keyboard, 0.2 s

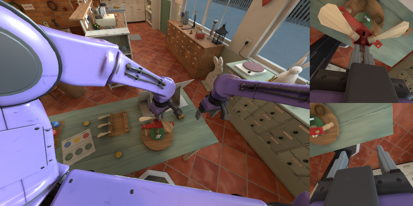R 259 461 284, 0 100 0, 98 0 19, 70. L 26 468 281, 0 100 1, 79 0 61, 11. Base. Camera 1529, 0 78 62, 100 0 0

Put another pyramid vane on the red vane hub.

L> f5 x11
